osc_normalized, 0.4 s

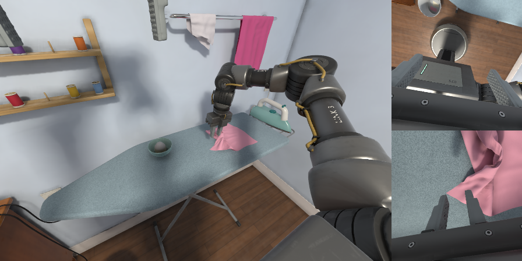R 584 -404 960, 10 5 -99, 0 -100 -5, 29. L 314 -40 1390, 0 0 -100, 0 -100 0, 110. Camera 127 -42 1392, 71 -39 -58, -48 -88 0

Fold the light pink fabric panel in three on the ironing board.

[-0.026, 0.050, 0.009, -0.059, 0.009, -0.020, 0.48, 0.000, 0.000, 0.000, 0.000, 0.000, 0.000, -1.00]
